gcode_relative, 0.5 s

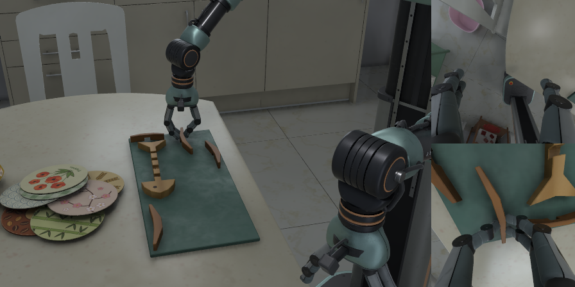R 207 -540 34, 4 -3 -100, 76 -65 5, 7, tips 0 -13 145, 12 11 147, -12 10 146. L 544 237 182, 0 0 -100, 0 -100 0, 126, tips 0 75 145, 12 -74 147, -12 -74 147. Base. Camera 1083 527 773, -60 -63 -49, -72 69 0

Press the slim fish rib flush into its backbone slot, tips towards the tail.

T1 G91 G1 X2.4 Y-0.6 Z22.4 A-0.3 B-0.3 C0.9 S0.0
